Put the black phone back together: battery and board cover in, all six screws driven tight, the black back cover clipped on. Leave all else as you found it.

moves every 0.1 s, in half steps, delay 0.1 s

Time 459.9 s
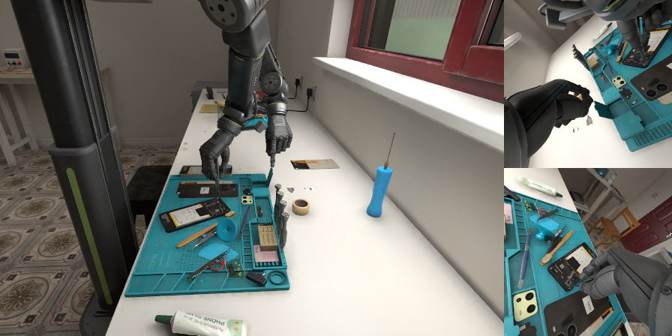C527 R479587412502600501426502433003t512532604i520546606m505547605r492534552l482534547e492487383 L515583437494600500481499598000t528435579i524411604m505467554r492468549l482469546e485488505

R498496500
hold
hold
hold
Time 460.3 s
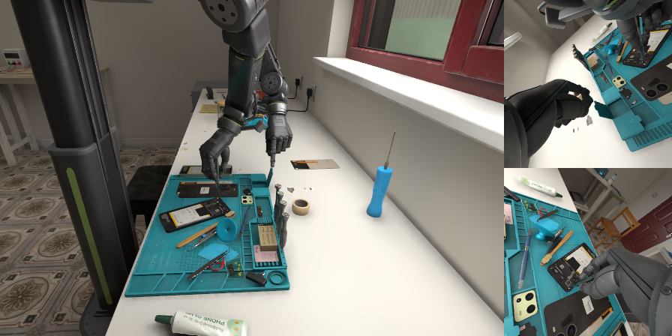C527 R479586412502600501426502433003t512532604i520547606m505548605r492534552l482534547e492486383 L515583437494600500481499598000t528435579i524411604m505467554r492468549l482469546e485488505

R498498502
hold
hold
hold
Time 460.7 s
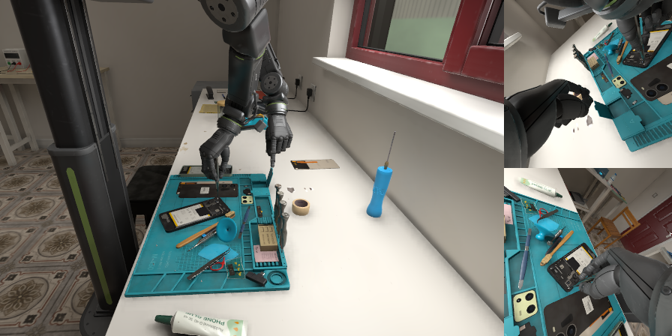C527 R479586412502600501426502433003t512532604i520547606m505548605r492534552l482534547e492486383 L515583437494600500481499598000t528435579i524411604m505467554r492468549l482469546e485488505

R498498500502500500500
hold
hold
hold
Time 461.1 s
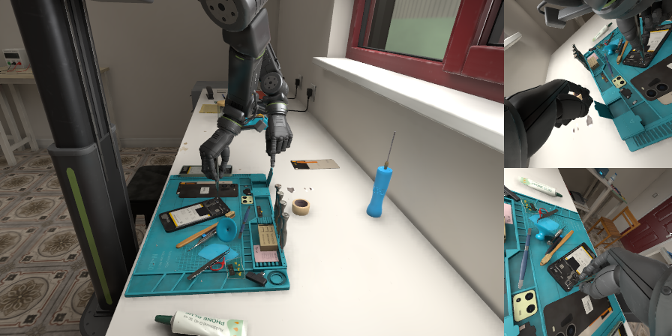C527 R479586412502600501426503433003t512532604i520547606m505548605r492534552l482534547e492486382 L515583437494600500481499598000t528435579i524411604m505467554r492468549l482469546e485488505

hold
hold
hold
hold
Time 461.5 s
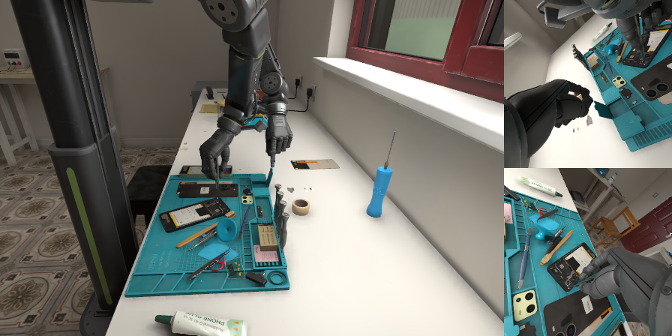C527 R479586412502600502426503433003t512532604i520547606m505548605r492534552l482534547e492486382 L515583437494600500481499598000t528435579i524411604m505467554r492468549l482469546e485488505

hold
R498500500502500500500
hold
hold
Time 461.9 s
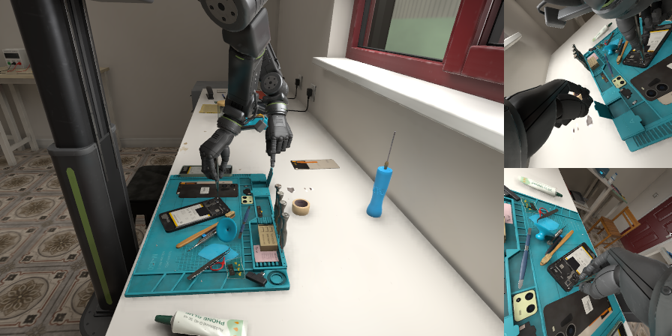C527 R479586412502600502426503433003t512532604i520547606m505548605r492534552l482534547e492486382 L515583437494600500481499598000t528435579i524411604m505467554r492468549l482469546e485488505

R498498500502500500500
hold
R498498500
hold
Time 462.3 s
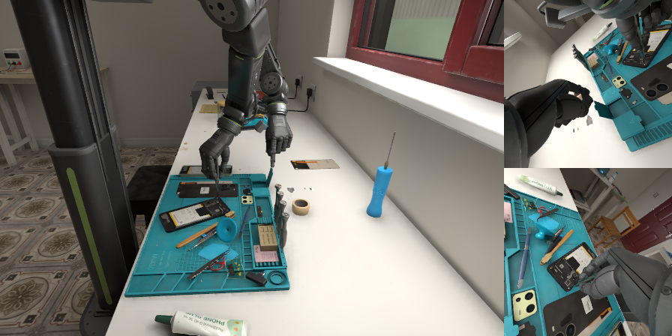C527 R479586412502600503426503433003t512532604i520547606m505548605r492534552l482534547e492486381 L515583437494600500481499598000t528435579i524411604m505467554r492468549l482469546e485488505

hold
hold
hold
hold
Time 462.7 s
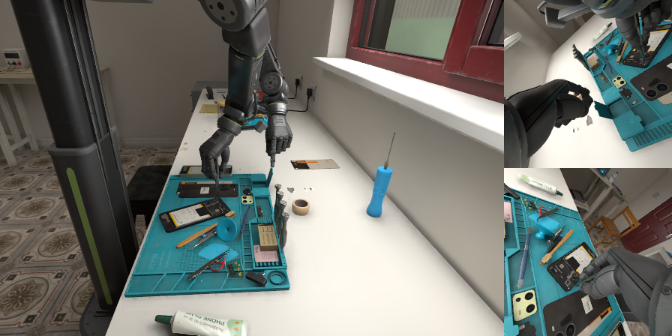C527 R479586412502600503426503433003t512532604i520547606m505548605r492534552l482534547e492486381 L515583437494600500481499598000t528435579i524411604m505467554r492468549l482469546e485488505

R498498500500500498500
hold
hold
R498500500
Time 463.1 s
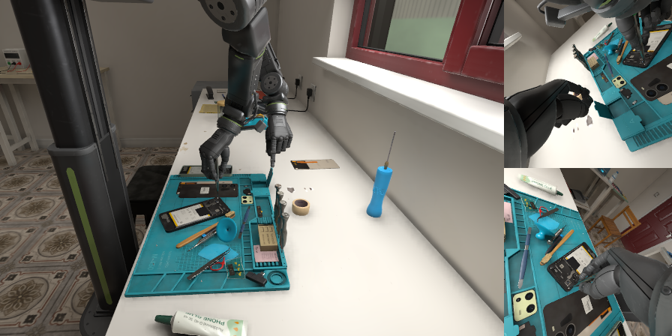C527 R479586412502600503426504433003t512532604i520547606m505548605r492534552l482534547e492486381 L515583437494600500481499598000t528435579i524411604m505467554r492468549l482469546e485488505

hold
hold
hold
R498502500
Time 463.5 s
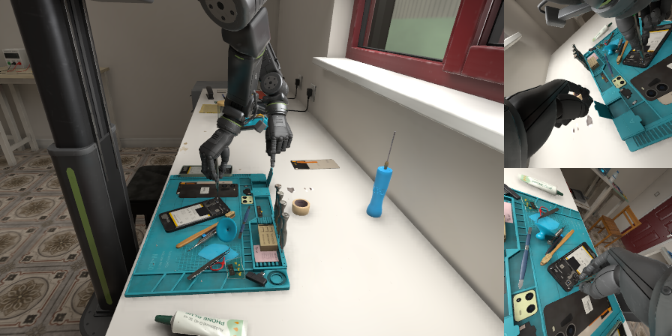C527 R479586412502600503426504433003t512532604i520547606m505548605r492534552l482534547e492486381 L515583437494600500481499598000t528435579i524411604m505467554r492468549l482469546e485488505

R498504500
hold
R498502502
hold
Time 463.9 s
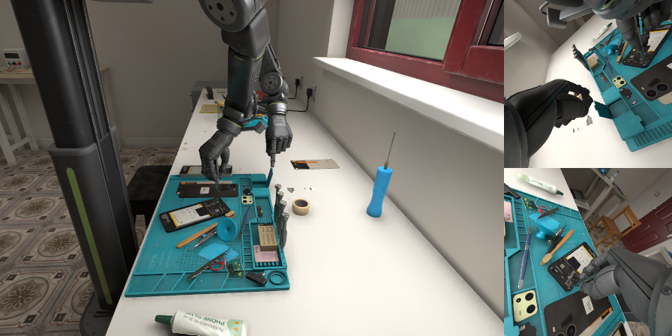C527 R479587412502600503426504433003t512532604i520547606m505548605r492534552l482534547e491486381 L515583437494600500481499598000t528435579i524411604m505467554r492468549l482469546e485488505

hold
hold
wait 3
R498500500
R498502500500504500500
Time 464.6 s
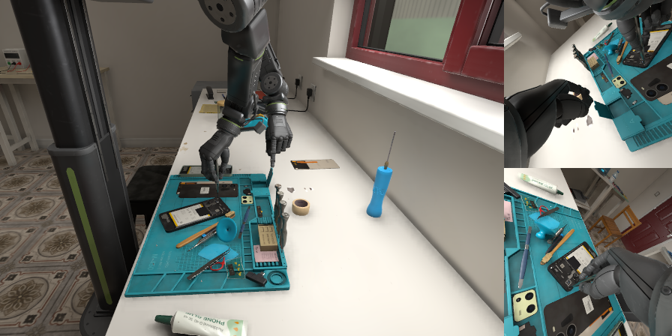C527 R479587412502600503426504433003t512532604i520547606m505548605r492534552l482534547e491486381 L515583437494600500481499598000t528435579i524411604m505467554r492468549l482469546e485488505

R498502500500510500500
R498502500500520500500
R498502500500528500500
R498502500498534500500e496502487
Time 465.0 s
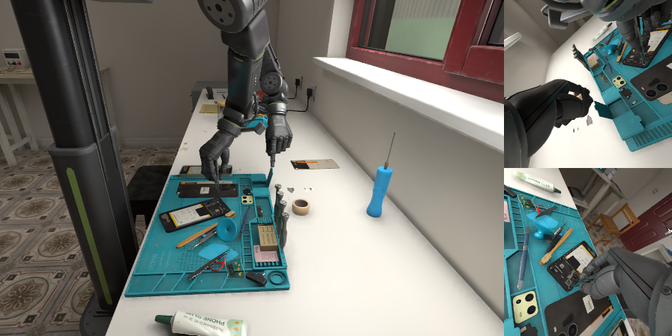C527 R479587412503600503422504438003t512532604i520547606m505548605r492534552l482534547e491487380 L515583437495600500481499598000t528435579i524411604m505467554r492468549l482469546e485488505

R498502500500540500500
R498500502500546500500
R498500500500550500500
R498500500500552500500
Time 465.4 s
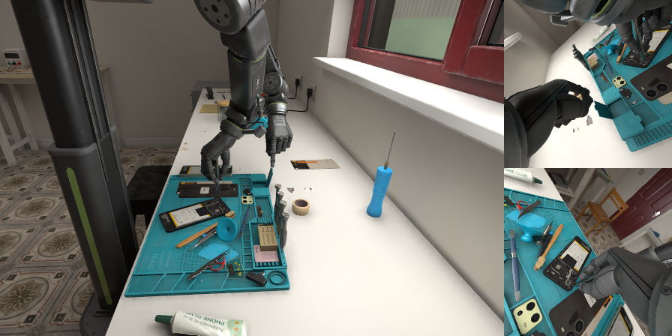C527 R479587412503600502410504457003t512532604i520547606m505548605r492534552l482534547e490487376 L515583437494600500481499598000t528435579i524411604m505467554r492468549l482469546e485488505

R498500500500552500500
R498500500500552500500
R498500500500552500500e489500470
R498500500500552500500
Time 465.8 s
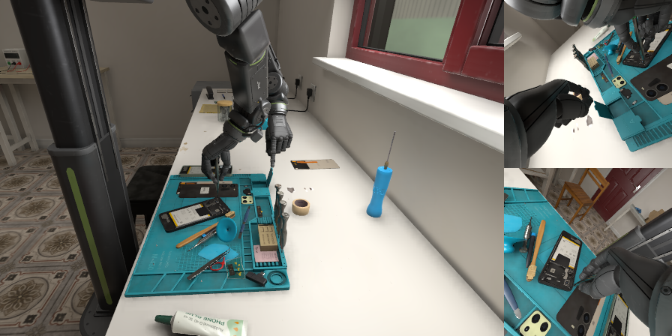C527 R479587412504600501401504484003t512532604i520547606m505547605r492534552l482534547e487488370 L515583437495600500481499598000t528435579i524411604m505467554r492468549l482469546e485488505

R498500500500550500500
R498500500500550500500
R498500500500550500500
R498500500500552500500
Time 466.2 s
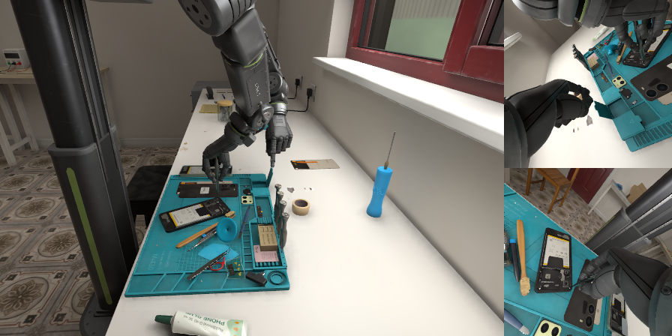C527 R479587411504600500401504513003t512532604i520547606m505548605r492534552l482534547e485488365 L515583437494600500481499598000t528435579i524411604m505467554r492468549l482469546e485488505

R496500499500552500500
R498500502500552500500e481498469
R498500502500552500500
R498500502500552500500
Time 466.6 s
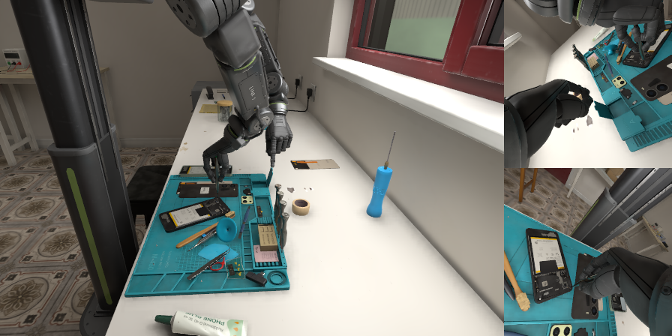C527 R479587411503600499409504541003t512532604i520547606m505547605r492534552l482534547e481487360 L515583437494600500481499598000t528435579i524411604m505467554r492468549l482469546e485488505

R498500502500552498500
R498500500500552498500
R498500500500550498500
R496500499500550500500e482496473
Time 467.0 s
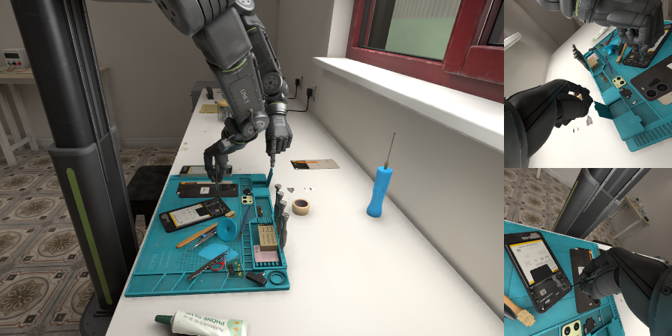C527 R479587411503600498424504565003t512532604i520547606m505547605r492534552l482534547e478487354 L515583437494600500481499598000t528435579i524411604m505467554r492468549l482469546e485489505

R498500500500550500500
R498500502502552500500
R498500502502552500500
R498500502500548500500
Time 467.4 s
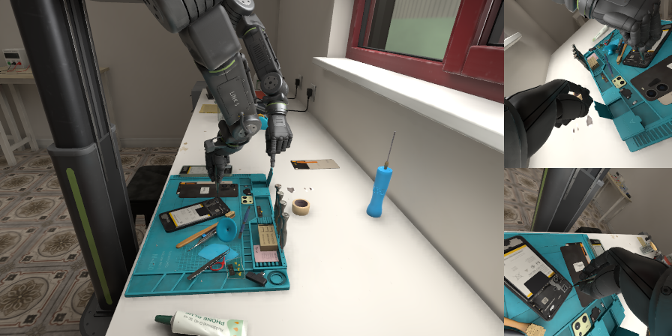C527 R479587411502600497446504584003t512532604i520547606m505547605r492534552l482534547e474486350 L515583437494600500481499598000t528435579i524411604m505467554r492468549l482469546e485489505

R496500501500544500500
R498500502500538500500e496492489
R498500502500532500500
R498500502500526500500
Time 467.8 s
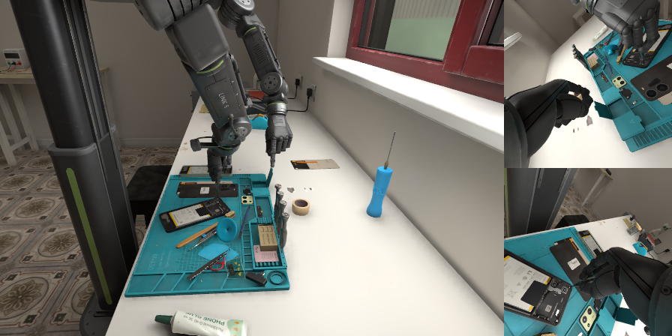C527 R478588411501600497468504595003t512532604i520547606m505547605r492534552l482534547e473485348 L515583437495600500481499598000t528435579i524411604m505467554r492468549l482469546e485489505

R497500504500520498500
hold
R498498502500506500500
R498500502500502500500
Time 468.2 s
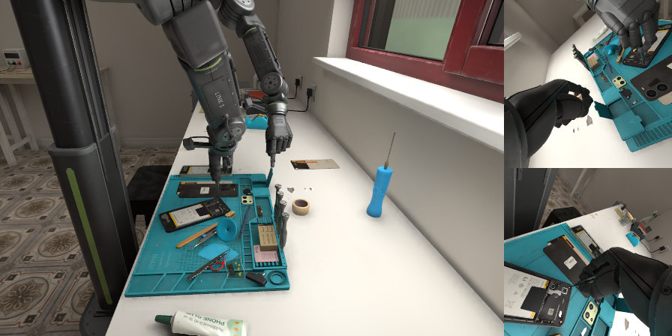C527 R478588411501600497478503597003t512532604i520547606m505547605r492534552l482534547e473485347 L515583437494600500481499598000t528435579i524411604m505467554r492468549l482469546e485489505

R498500502
hold
hold
hold
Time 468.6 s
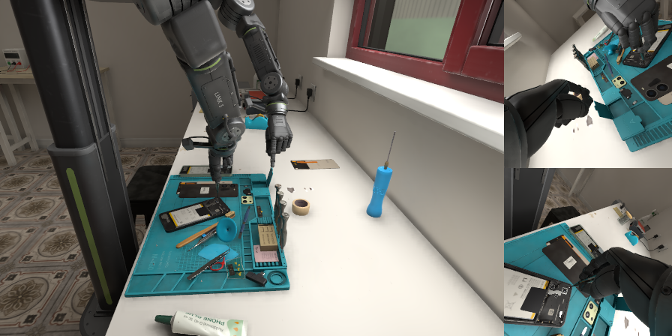C527 R478588411501600497479503598003t512532604i520547606m505547605r492534552l482534547e473485347 L515583437494600500481499598000t528435579i524411604m505467554r492468549l482469546e485488505

R498500502500502500500
R498500502500504500500
R498500502500506500500
R496500501498506500500
R496500501498506500500
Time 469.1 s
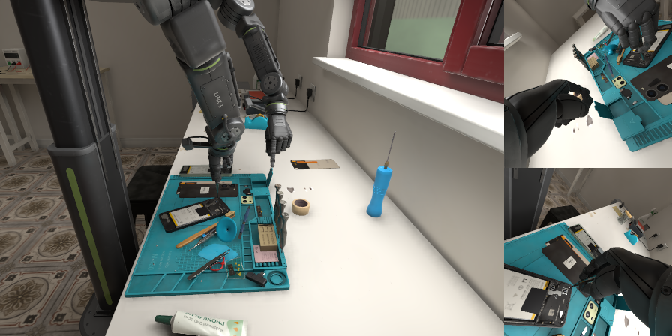C527 R478588411501600497481503598003t512532604i520547606m505547605r492534552l482534547e473484347 L515583437494600500481499598000t528435579i524411604m505467554r492468549l482469546e485489505

R498500502500506500500
R497500504500508500500
R497500504500508500500e494504497
R495500503500508500500e492504497
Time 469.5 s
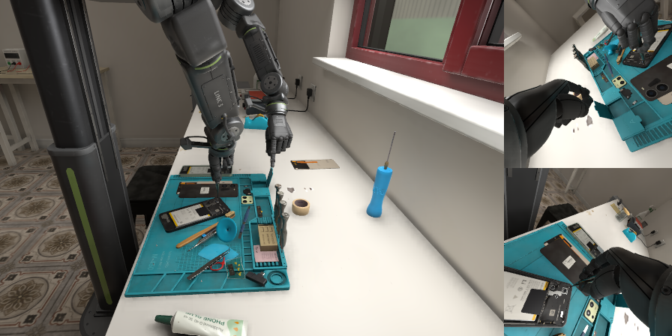C527 R478588411501600497484504599003t512532604i520547606m505547605r492534552l482534547e474484347 L515583437494600500481499598000t528435579i524411604m505467554r492468549l482469546e485489505

R496500501500506500500e489506494
R496500501500506500500e489506494
R498500502500506500500e489506494
R498500502500508500500e487508494
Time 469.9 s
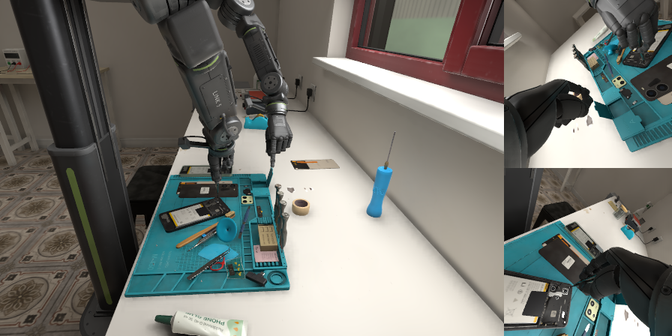C527 R478588411501600497488503599003t512532604i520546606m505547605r492534552l482534547e472485346 L515583437494600500481499598000t528435579i524411604m505467554r492468549l482469546e485489505

R498500502500508500500e487508494
R497500504500508500500e489506494
R497500504500508500500
R498500502498508500500
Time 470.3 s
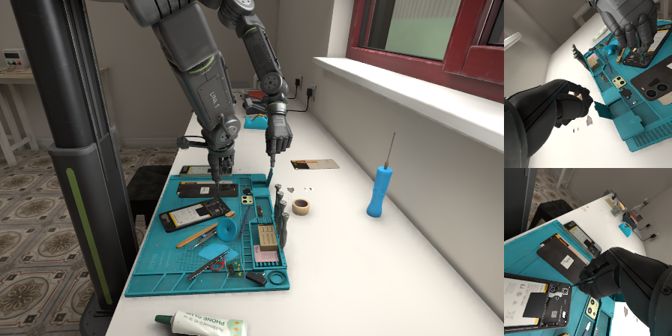C527 R478588411500600497492503600003t512532604i520546606m505547605r492534552l482534547e470486345 L515583437494600500481499598000t528435579i524411604m505467554r492468549l482469546e485489505

R498500502498508500500
R496500501500510500500
R496500501500510500500
R496500501500512500500
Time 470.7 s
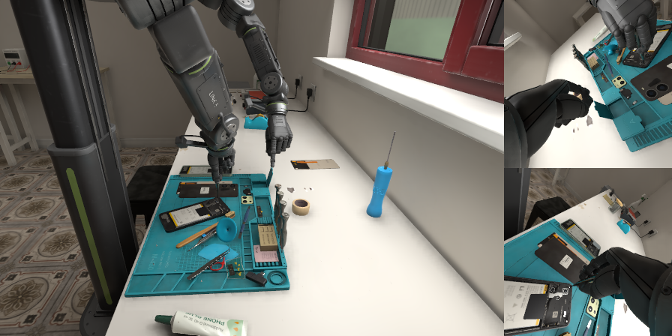C527 R478588411500600496497504600003t512532604i520546606m505547605r492534552l482534547e468486344 L515583437494600500481499598000t528435579i524411604m505467554r492468549l482469546e485489505

R495500503500512500500
R497500504500512500500
R497500504500512498500
R496500501500514498500
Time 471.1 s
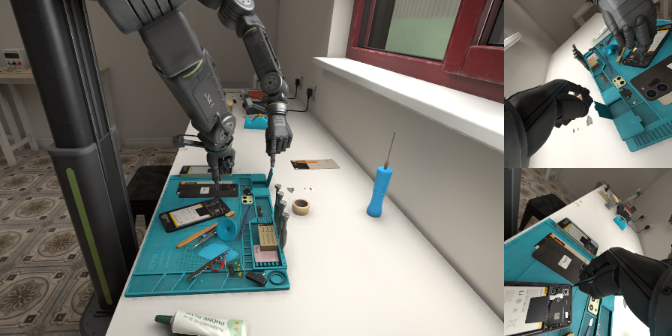C527 R478588411500600497504503600003t512532604i520546606m505547605r492534552l482534547e465488343 L515583437494600500481499598000t528435579i524411604m505467554r492468549l482469546e485489505

R496500501500514500500
R498500502500516500500
R498500502498516500500
R498500502498516500500
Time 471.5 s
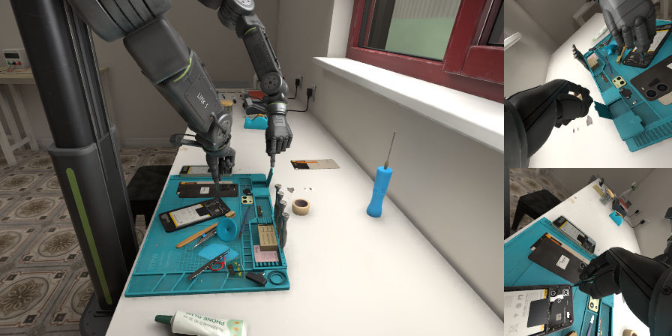C527 R478587411500600497512503599003t512532604i520546606m505547605r492534552l482534547e460490341 L515583437494600500481499598000t528435579i524411604m505467554r492468549l482469546e485489505

R498500502500516500500
R498500502500518500500
R498500502500518500500
R498500502500520498500
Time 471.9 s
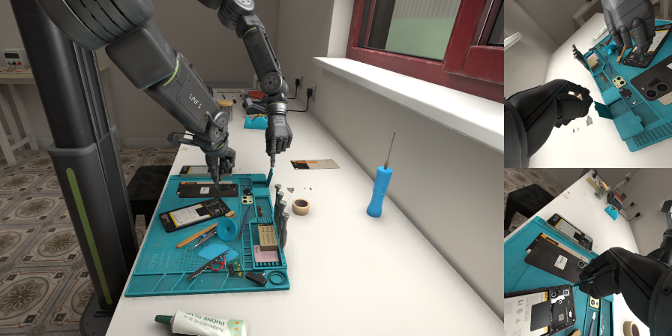C527 R478587411499600496521504598003t512532604i520546606m505547605r492534552l482534547e454492340 L515583437494600500481499598000t528435579i524411604m505467554r492468549l482469546e485489505

R498500502500518498500
R498500502500514498500
hold
hold
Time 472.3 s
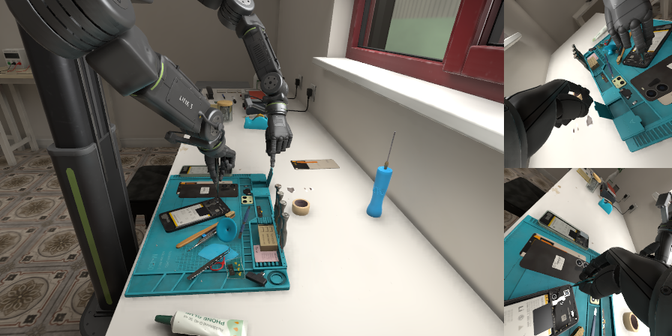C527 R478587411499600497530503595003t512532604i520546606m505547605r492534552l482534547e450494339 L515583437494600500481499598000t528435579i524411604m505467554r492468549l482469546e485489505

hold
hold
hold
hold
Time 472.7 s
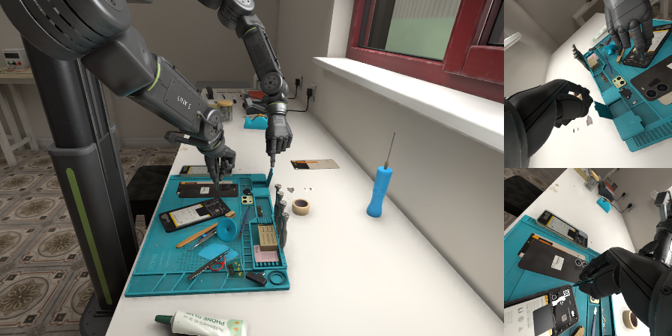C527 R478587411500600497530503595003t512532604i520546606m505547605r492534552l482534547e449494339 L515583437494600500481499598000t528435579i524411604m505467554r492468549l482469546e485489505

R498500502500506500500
R498500502500514500500
R498500502500520500500
R496500501500522500500
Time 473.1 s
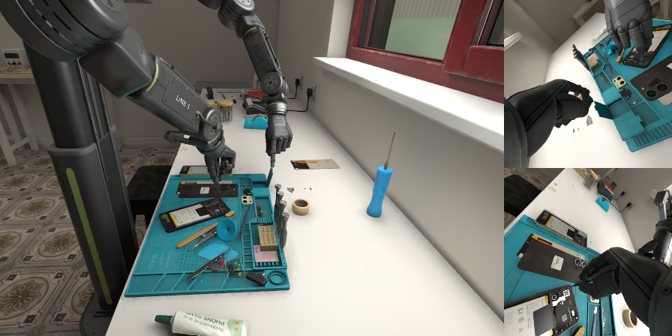C527 R478587411499600497534503594003t512532604i520546606m505547605r492534552l482534547e447496339 L515583437494600500481499598000t528435579i524411604m505467554r492468549l482469546e485489505

R498500502500522500500
R498500502500522500500
R497500504498524500500
R498500502498524500500
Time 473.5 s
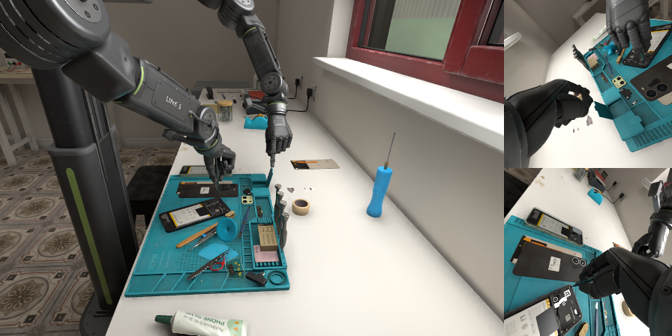C527 R478587411499600497546503589003t512532604i520546606m505547605r492534552l482534547e441498340 L515583437494600500481499598000t528435579i524411604m505467554r492468549l482469546e485489505

R498500502498526500500
R498500500500526500500
R498500502500528500500
R498500502500528498500
